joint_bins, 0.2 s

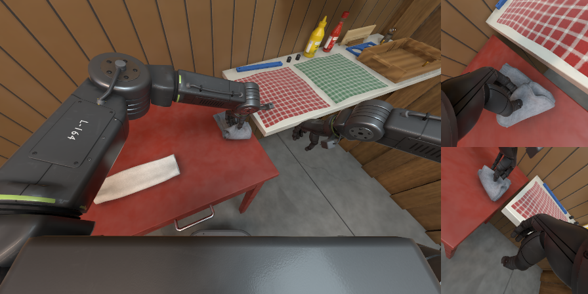R joints 111 81 -126 129 66 -48 31, 424 -275 904, -8 -4 -100, 90 42 -9, 39, tips 12 14 104, 18 65 105, 3 66 106, -10 66 102, -24 68 92. L joints 93 0 -112 79 70 -72 102, 533 -72 859, -18 -6 -98, -95 -26 19, 4, tips 13 -33 103, 17 -50 104, 3 -49 104, -11 -47 103, -23 -48 92. Torso joints 691. Base. Head 0 57. Camera 123 -2 1347, 54 0 -84, 0 -100 0

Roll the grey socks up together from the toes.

128 128 128 128 127 128 128 125 128 128 128 128 128 128 128 128 128 128 128 128 128 128 128 117 125 136 94 148 126 108 0 128 128 128 128 128 128 128 128 128 128 128 128 128 128 128 129 128 128 128 128 128
